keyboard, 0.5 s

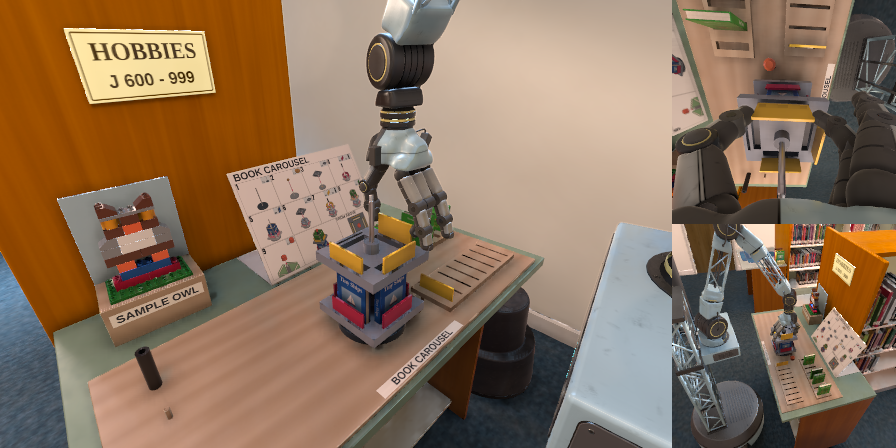R 103 277 588, 1 100 -1, 66 -1 -75, 78, tips 0 -52 176, 30 97 176, 0 49 178, -30 95 177. Camera 499, -2 43 90, 100 5 0

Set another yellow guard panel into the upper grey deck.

> f12 w1 x15
